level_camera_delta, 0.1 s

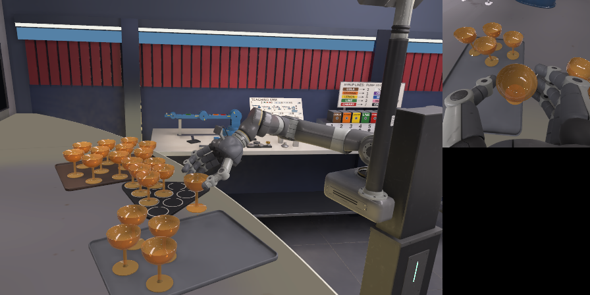R -55 416 1051, -68 57 -46, -56 0 83, 77, tips 0 -50 176, 30 45 178, 0 50 178, -30 44 178. Base. Camera 575, 1 29 96, 100 -3 0

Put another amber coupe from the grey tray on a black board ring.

R493499551500505500485t500502500i500500500m500495500r500501501 B500500500
